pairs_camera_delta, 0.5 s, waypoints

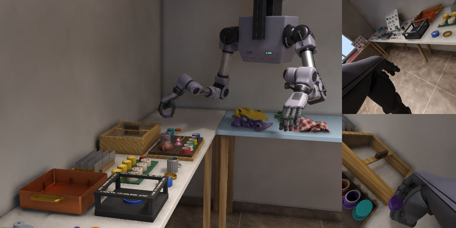R -22 6 2363, 0 98 20, -100 -1 6, 30, tips 15 23 124, 22 68 125, 5 68 125, -12 42 57, -28 39 51. L 487 45 1678, 0 98 20, 65 -15 75, 96, tips 15 12 123, 26 -105 124, 5 -106 125, -16 -106 122, -40 -102 103. Base. Camera 628, 0 -98 -20

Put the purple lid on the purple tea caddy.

R: position x=+6 y=+16 z=-93 rotation rx=+0.1 ry=+0.0 rz=+0.0 grip=-15 thumb thumb_x=+4 thumb_y=+36 thumb_z=-14 index index_x=-2 index_y=-19 index_z=-6 middle middle_x=+0 middle_y=-18 middle_z=-7 ring ring_x=+0 ring_y=+0 ring_z=+0 little little_x=+0 little_y=+0 little_z=+1 | L: position x=+0 y=+0 z=+0 rotation rx=+0.1 ry=+0.0 rz=+0.0 | base forward=+0 left=+0 turn_left=+0.0
